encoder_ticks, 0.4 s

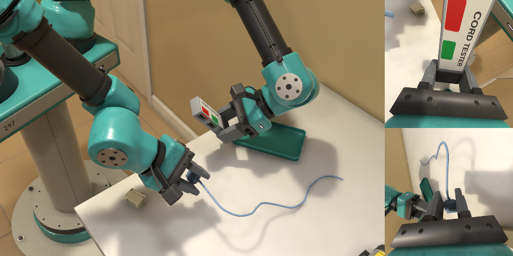R joints -11 43 113 -31 -15 -126, 691 -67 101, 55 50 -67, -8 -77 -64, 27. L joints -5 60 68 21 89 55, 638 101 80, -60 -53 -60, -72 69 11, 46. Camera 973 -441 731, -43 55 -72, 78 62 1
1920,2542,3339,1699,1879,612,27,1987,2732,2820,2282,3064,2671,46

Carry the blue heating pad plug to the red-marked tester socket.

1919,2550,3400,1680,1635,680,0,2007,2733,2823,2319,3097,2617,36
